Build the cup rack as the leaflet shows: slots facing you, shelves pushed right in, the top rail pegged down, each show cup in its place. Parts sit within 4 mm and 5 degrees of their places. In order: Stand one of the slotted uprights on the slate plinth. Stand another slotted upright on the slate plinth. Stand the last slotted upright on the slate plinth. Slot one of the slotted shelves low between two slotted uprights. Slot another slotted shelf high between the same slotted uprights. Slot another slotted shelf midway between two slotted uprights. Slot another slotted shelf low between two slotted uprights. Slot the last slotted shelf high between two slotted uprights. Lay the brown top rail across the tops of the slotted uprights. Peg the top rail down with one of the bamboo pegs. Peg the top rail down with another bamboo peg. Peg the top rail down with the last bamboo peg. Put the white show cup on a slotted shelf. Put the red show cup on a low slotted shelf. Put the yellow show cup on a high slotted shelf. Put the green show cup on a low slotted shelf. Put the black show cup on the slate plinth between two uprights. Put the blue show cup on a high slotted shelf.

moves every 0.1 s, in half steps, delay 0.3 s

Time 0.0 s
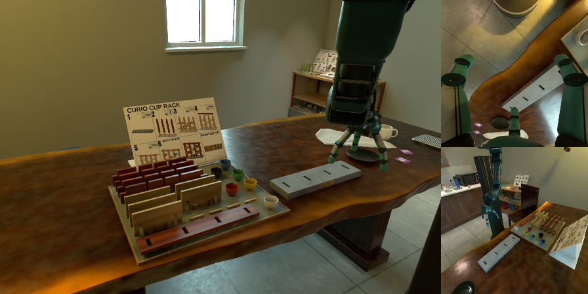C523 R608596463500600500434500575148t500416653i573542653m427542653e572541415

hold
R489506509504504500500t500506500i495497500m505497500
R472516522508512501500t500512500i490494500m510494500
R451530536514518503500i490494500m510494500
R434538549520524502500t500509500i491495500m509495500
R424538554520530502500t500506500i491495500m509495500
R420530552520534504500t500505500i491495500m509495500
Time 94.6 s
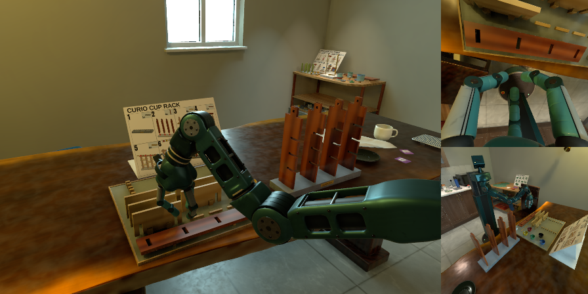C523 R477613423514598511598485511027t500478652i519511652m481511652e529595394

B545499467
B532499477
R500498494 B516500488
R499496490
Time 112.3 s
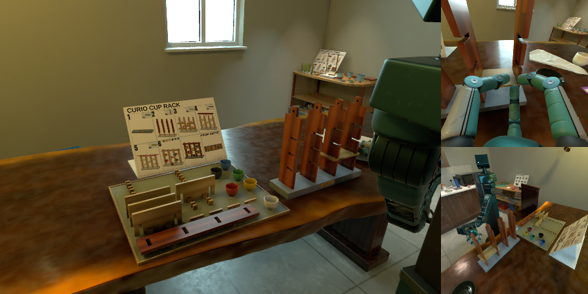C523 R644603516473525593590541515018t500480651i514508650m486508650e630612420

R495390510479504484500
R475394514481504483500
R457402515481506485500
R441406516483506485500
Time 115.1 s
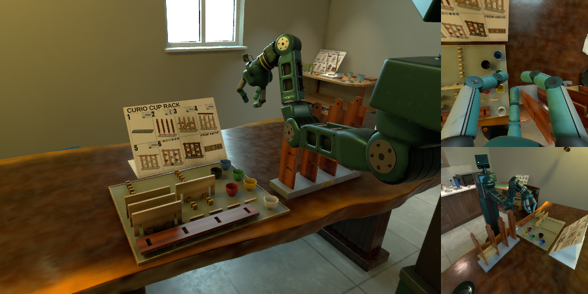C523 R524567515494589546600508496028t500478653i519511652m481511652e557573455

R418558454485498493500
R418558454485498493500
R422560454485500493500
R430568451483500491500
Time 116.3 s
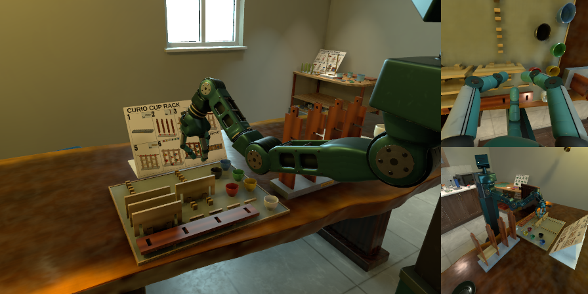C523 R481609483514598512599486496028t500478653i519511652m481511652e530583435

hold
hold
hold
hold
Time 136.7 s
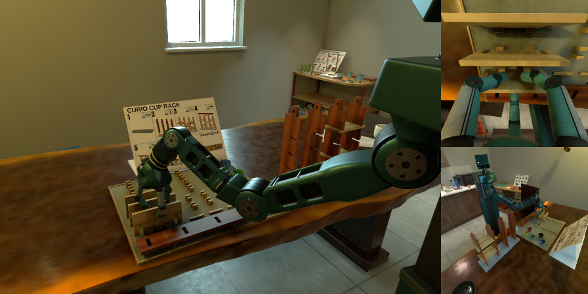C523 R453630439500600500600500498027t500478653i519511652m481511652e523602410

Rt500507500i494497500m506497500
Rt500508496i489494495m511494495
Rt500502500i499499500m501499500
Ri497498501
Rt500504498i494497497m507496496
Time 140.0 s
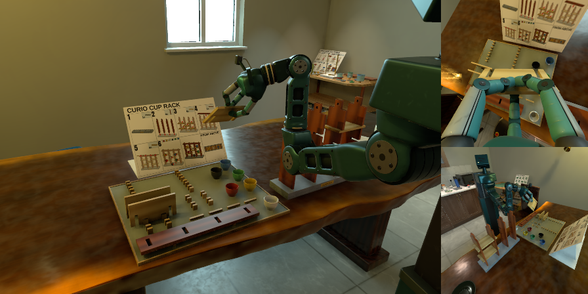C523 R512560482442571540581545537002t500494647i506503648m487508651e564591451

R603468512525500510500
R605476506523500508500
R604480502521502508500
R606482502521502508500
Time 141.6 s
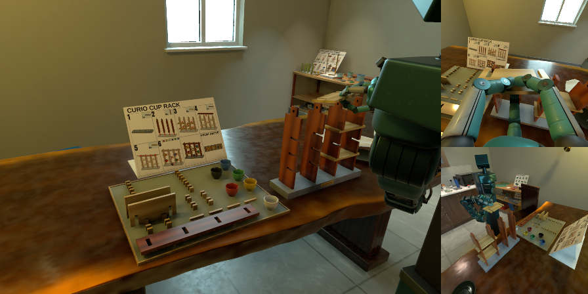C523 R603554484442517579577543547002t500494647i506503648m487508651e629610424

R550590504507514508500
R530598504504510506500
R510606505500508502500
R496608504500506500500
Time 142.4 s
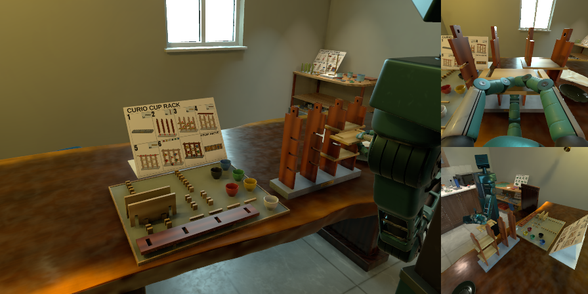C523 R619594486454504589579548538002t500494647i506503648m487508651e615629403

R486530523500502500500
R484510529
R489502519
R494500506
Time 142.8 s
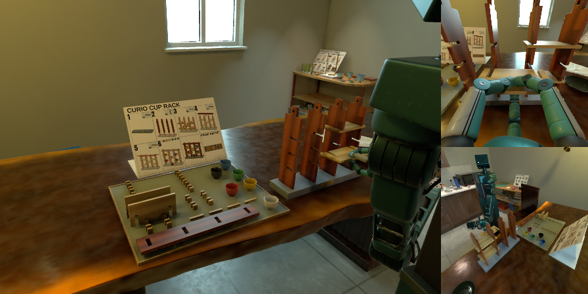C523 R616606490456504590580548537002t500494647i506503648m487508651e610632400

R500498500
hold
hold
hold
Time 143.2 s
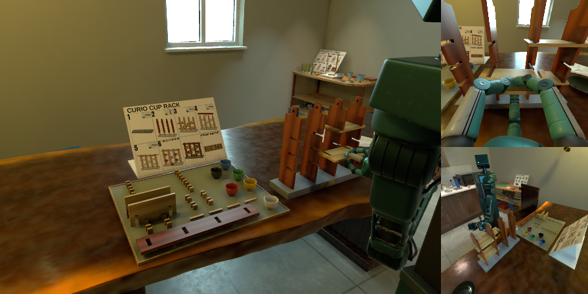C523 R614607492456505590580548536002t500494647i506503648m487508651e610632402

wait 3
R498500502500498500500
R496500506
R495500508500496500500
R495502510500496500500
R495502510502496500500
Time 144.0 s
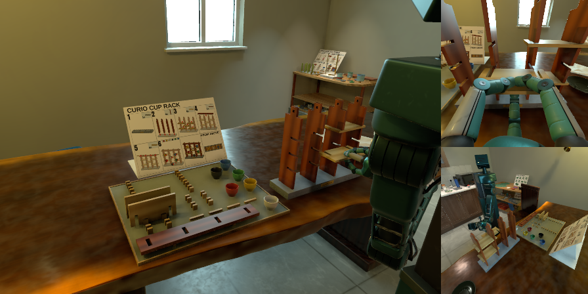C523 R614607492456505589580548537002t500494647i506503648m487508651e610631402

R495500508
R495500508
R495500510
R495500510
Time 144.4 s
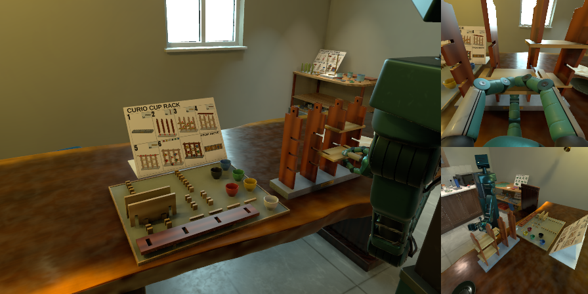C523 R613607495453504588579548539002t500494647i506503648m487508651e611630404

R495498508
R495500508
R495500510
R495500510
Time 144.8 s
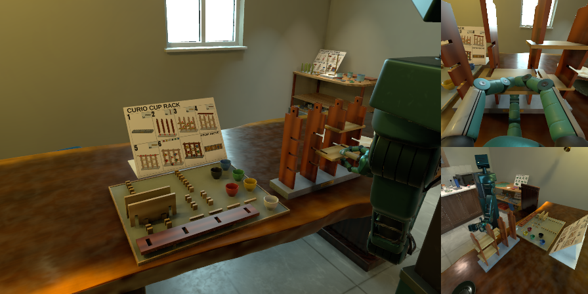C523 R612607497453504588579548540002t500494647i506503648m487508651e611630405

R495500508
R495500508
R495500508
R495500508
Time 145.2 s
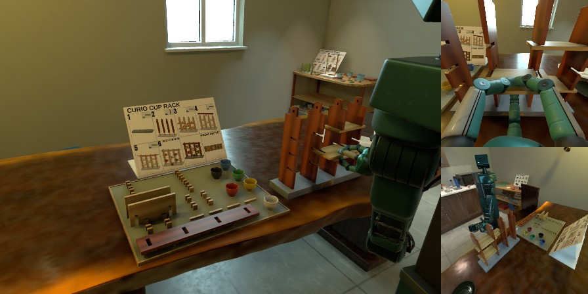C523 R611607499453504588579548539002t500494647i506503648m487508651e610630406

R495498510
R495498510
R495500508
R495500508
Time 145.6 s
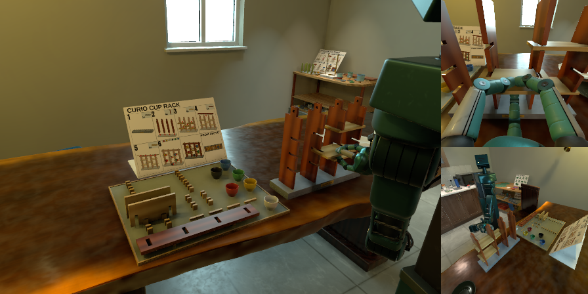C523 R610607501453504588579548539002t500494647i506503648m487508651e610629407

R495500510
R495500510
R495498508
R495498508
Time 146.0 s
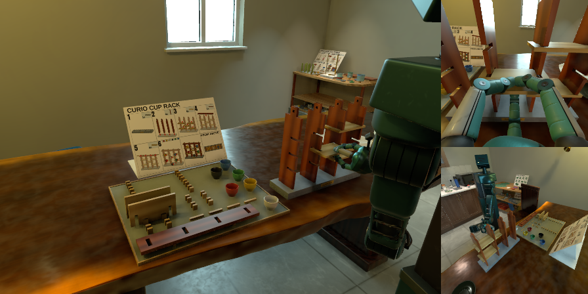C523 R609607503453504588579548539002t500494647i506503648m487508651e610629409

R495500508
R495500510
R495500510
R495500508
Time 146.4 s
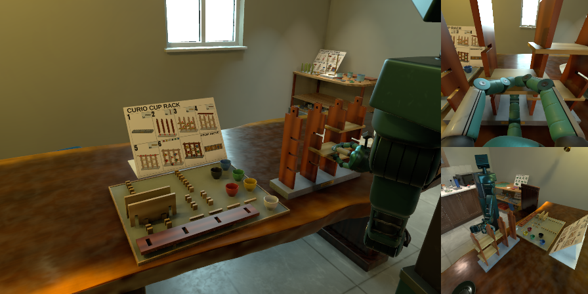C523 R608607505453504588579548540002t500494647i506503648m487508651e610628410

R495500508
R495500508
R495500510
R495500510
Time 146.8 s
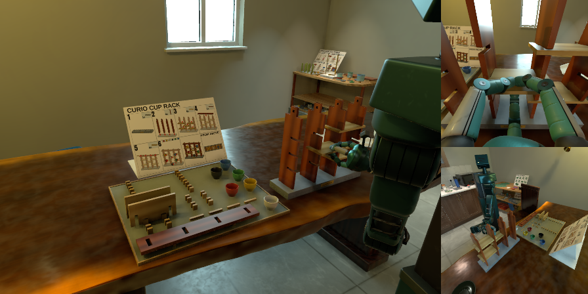C523 R607607507453504588579548539002t500494647i506503648m487508651e610628411

R495500510
R495500508
R495500508
R495500510
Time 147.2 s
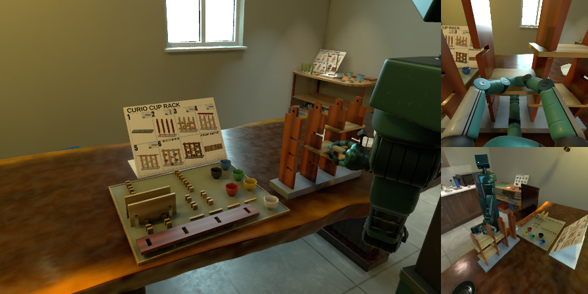C523 R605607509453504588579548540002t500494647i506503648m487508651e610627412

R495500510
R495500510
R495500508
R494500506
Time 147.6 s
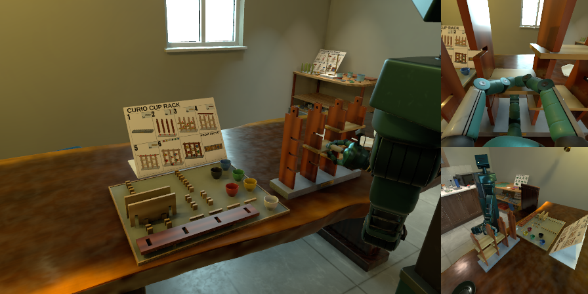C523 R604607511453504588579548540002t500494647i506503648m487508651e610627414

hold
hold
hold
hold
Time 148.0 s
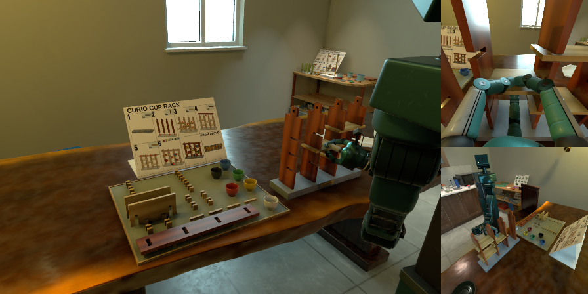C523 R603607513453504588579548539002t500494647i506503648m487508651e609626414

hold
Rt500516489i477487479m532482474
Rt500503497i491495492m517490488
Rt500487504i509505502m499501499
Rt500481505i516509504m491505501
Rt500480505i517510505m490506501
Ri513508504m491505502
Rt500497501i505503502m496502501
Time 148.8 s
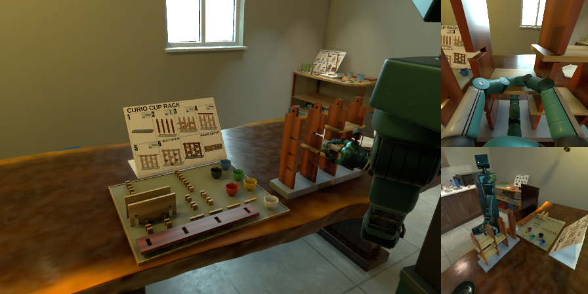C523 R603607513453504588579548539009t500488649i508505648m486508651e609626414

Rt500501500i501500500m500500501
R505500490m501499500
R516500471
R525500454
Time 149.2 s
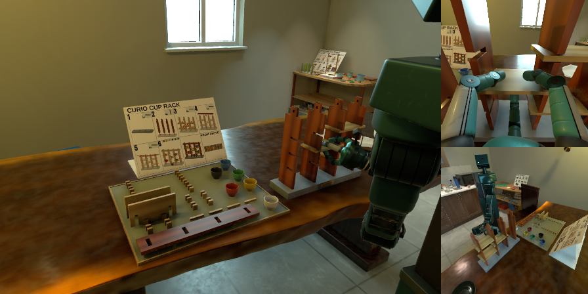C523 R603607513453504588579548539037t500473653i523513653m477513653e609626414

R528500444498500500500
R511500439494498498500t500501500i499500500m501499500
R481504435490496495500t500508497i491495496m510494496
R449506434483492491500t500503500i498499500m502499500
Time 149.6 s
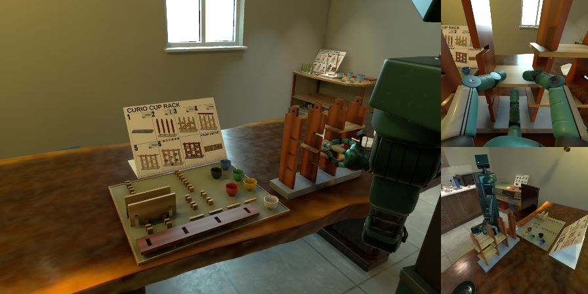C523 R607607506453504588579548539035t500474653i522513652m478513653e610629409

R429506433479490488500t500505498i494496498m507496497
R417506436477488486500t500512495i486492493m514492492
R411508442477488486500t500501500i499499500m502499500
R408508449475488488500t500496502i505503503m494503503
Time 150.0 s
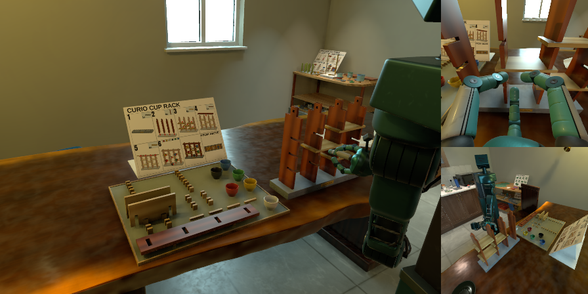C523 R601608492451515586580548537025t500479651i518510651m483510651e604634400

R404508455475488488500
R403508457477486486500
R401508459477486486500
R401508463475488486500
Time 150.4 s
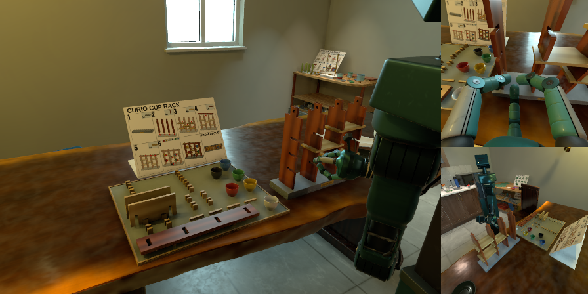C523 R582610479447536577582546535020t500480651i516509651m485509651e597636395

R399508467475490486500
R398508472475490486500
R396510478473490486500
R394510484473492486500
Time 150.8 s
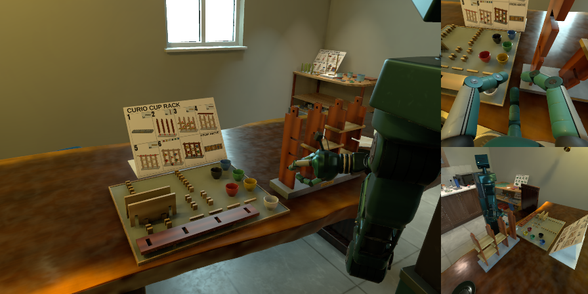C523 R560613471446555564584543534028t500478652i519511653m481511652e591637397

R393508490475494486500
R391506496475496486500
R392506498475498486500
R392504500477500486500
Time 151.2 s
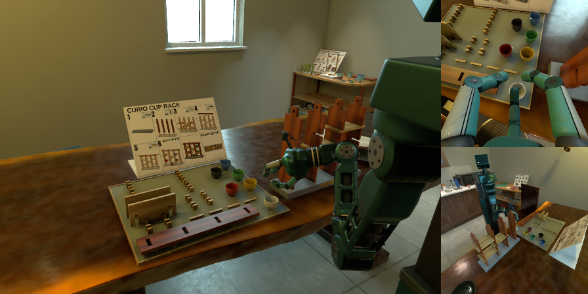C523 R538616466450572549586540530028t500478652i519511653m481511652e582634405

R390504502479500486500
R390502500479502486500
R390498498479504484500
R389496494481506483500
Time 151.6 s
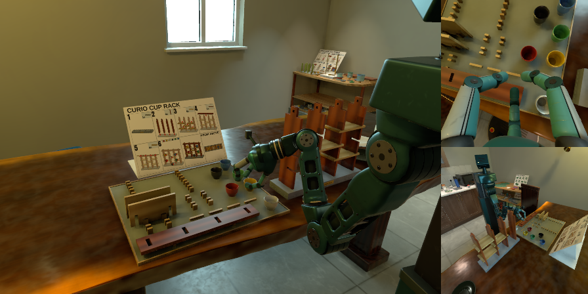C523 R515617465458584534591535524028t500478652i519511653m481511652e567628415

R389496492483506483500
R391494488483508481500
R390490482484508479500
R392490476485510481500
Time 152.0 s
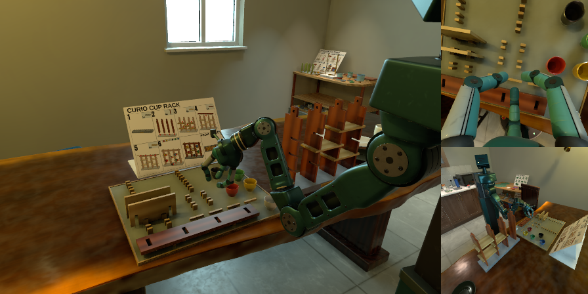C523 R491617463471593521595526516028t500478652i519511653m481511652e549617421

R394490472485510481500
R399488469487510481500
R405486465487510483500
R419490466489510487500
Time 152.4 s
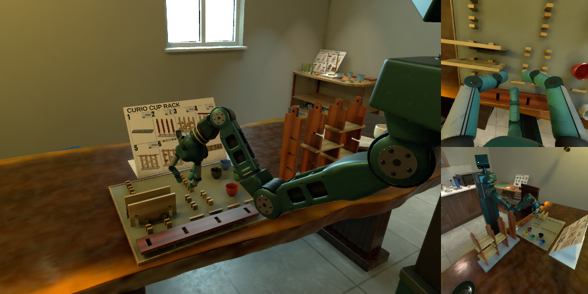C523 R468616459486599510599513507028t500478652i519511653m481511652e530602421

R442492474493508492500
R465494485496504496500
hold
hold
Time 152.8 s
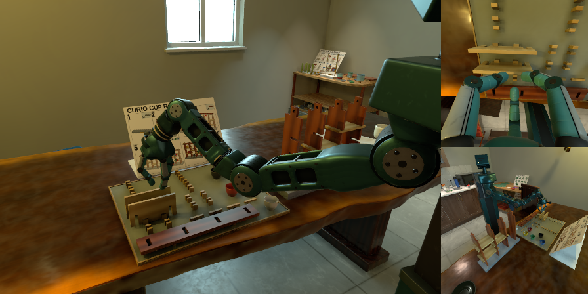C523 R450614451499600501600501499028t500478652i519511653m481511652e517585418

hold
hold
hold
R500500500
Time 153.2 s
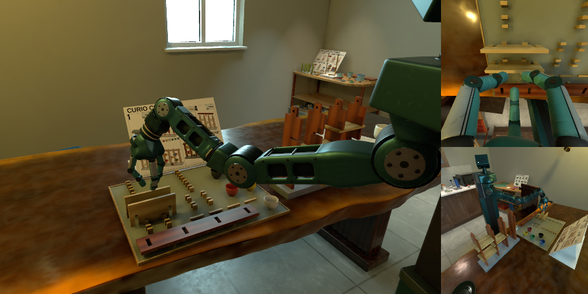C523 R447613450500600500600500498028t500478652i519511653m481511652e516583418

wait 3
R500520500500502500500
R500540500
R500552500
R498552500
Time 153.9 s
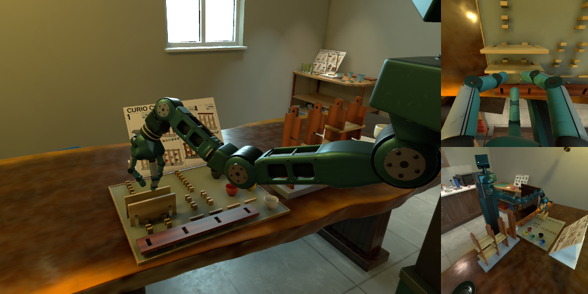C523 R447614450500600500600500497028t500478652i519511653m481511652e516584418

R500546500
R502536500
R500528500500500500500
R500526500
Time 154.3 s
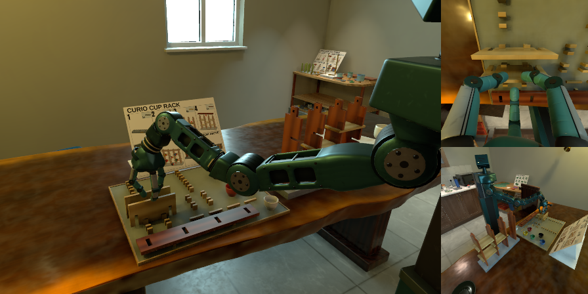C523 R447625450500600500600500497028t500478652i519511653m481511652e518589417

R500518500
hold
hold
Rt500502500i497498500m502499500
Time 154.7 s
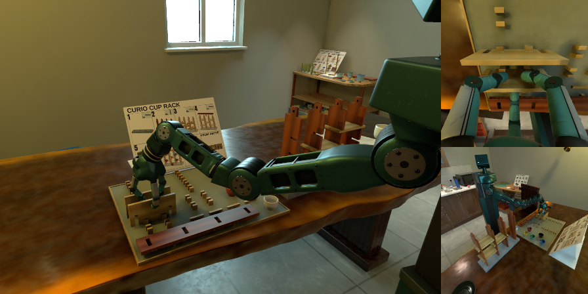C523 R447631450500600500600500497028t500478652i519511653m481511652e519591416

Rt500508500i492496500m507496500
Rt500507500i494497499m506497500
Rt500508497i489494495m510494495
Rt500501500i498499500m501499500
Rt500499501i497498501
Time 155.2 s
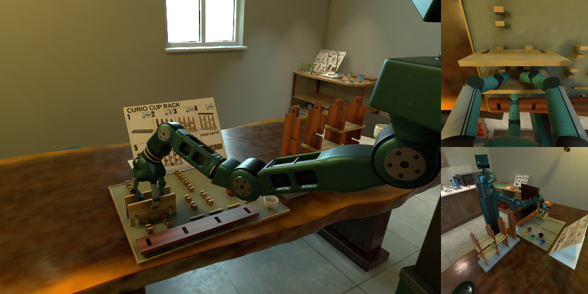C523 R447631450500600500600500497017t500484652i514508653m485508652e519591416

Rt500505498i493496496m509495496
Rt500518490i479488484m523486484
Rt500527482i469482471m534480471
Ri471483473m534480470
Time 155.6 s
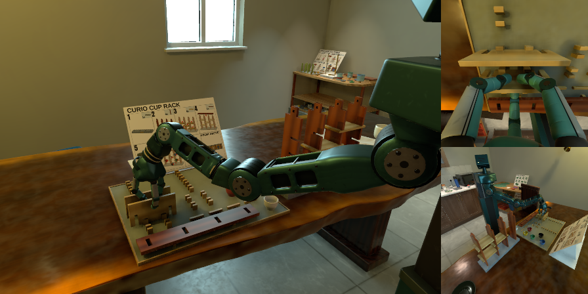C523 R447631450500600500600500497012t500486652i511506652m486508652e519591416

R500496500i472484475m536479468
R500480500t500520487m535480470
R500462500
R500444500
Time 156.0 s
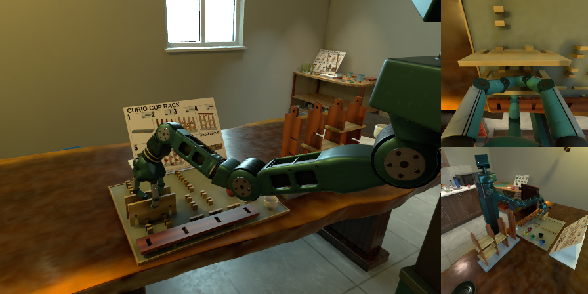C523 R447631450500600500600500497002t500494647i506503648m487508652e519591416

R504432502
R519422507502496506500
R539424513507494512500
R566450521511490519500
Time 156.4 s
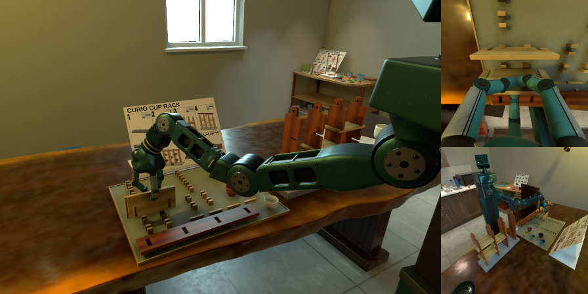C523 R447620450500600500600500497002t500494648i506503648m487508652e517586417

R586484526514486525500
R600504527516486527500
R606510526518486527500
R610512520518486525500
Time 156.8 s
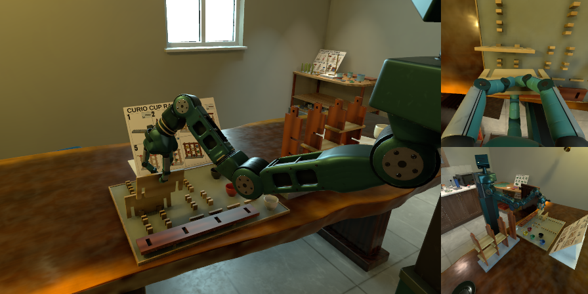C523 R459609454486599508599514504002t500494648i506503648m487508652e526597420

R611514516518488523500
R613514514518490521500
R613516512517492519500
R613516506517494517500
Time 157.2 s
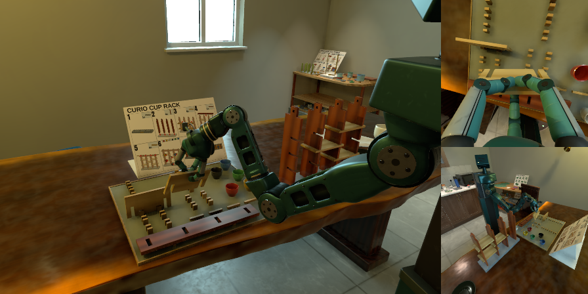C523 R482610459466592519593531517002t500494648i506503648m487508652e545615421

R610516500517496515500
R610514496517498513500
R612514494517500513500
R612514492517502513500
